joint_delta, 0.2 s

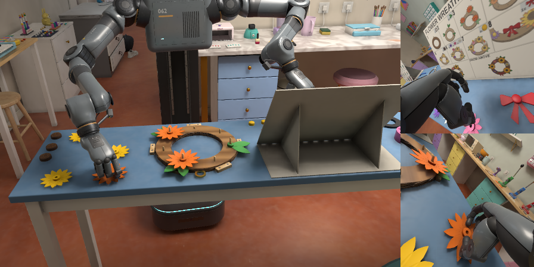R joints 40 48 -40 73 66 -48 -9, 699 -292 3, 2 -1 -100, 88 48 1, 12, tips 17 26 107, 26 66 109, 6 44 75, -13 40 67. L joints 22 90 -46 125 36 -68 94, 524 378 87, 0 0 -100, -82 -58 0, 12, tips 17 -26 107, 26 -66 109, 6 -43 75, -13 -41 67. Torso joints 611. Base. Camera 1541 -133 603, -86 13 -49, 16 99 -2

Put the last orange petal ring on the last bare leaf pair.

R501499498497500498499498t500502501i500497500m500500500r500500500 L501499500499500499499501t500500499i500500500m500500499r500500500 B500500500
